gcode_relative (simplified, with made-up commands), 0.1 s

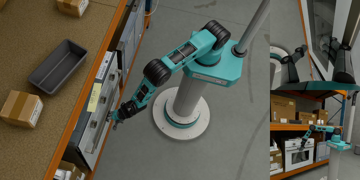R 442 -420 640, 1 -43 -90, 0 -90 43, 34, tips 0 -25 122, 19 23 123, 0 23 123, -19 23 123. Camera 991 -156 2175, -45 -11 -89, -28 96 2

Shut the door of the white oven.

G91 G1 X0.2 Y1.5 Z15.6 A-1.0 B-0.1 C2.0 S34.2
